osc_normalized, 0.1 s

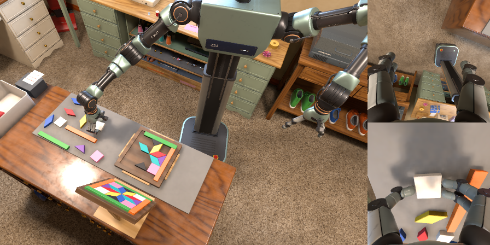R 417 -618 921, 0 0 -100, 99 -12 0, 48, tips 0 -33 130, 12 32 131, -12 32 131. L 411 361 1226, 0 0 -100, 0 -100 0, 126, tips 0 75 145, 12 -74 147, -12 -74 147. Base. Camera 1034 -94 2084, -54 -5 -84, -18 98 6

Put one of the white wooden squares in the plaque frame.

[0.000, 0.000, 0.000, 0.000, 0.000, 0.000, 0.39, 0.000, 0.000, 0.000, 0.000, 0.000, 0.000, 0.000, 0.000, 0.000, 0.000, 0.000, 0.000, 0.000, 0.000, 0.000, -1.00, 0.000, 0.000, 0.000, 0.000, 0.000, 0.000, 0.000, 0.000, 0.000, 0.000, 0.000, 0.000]
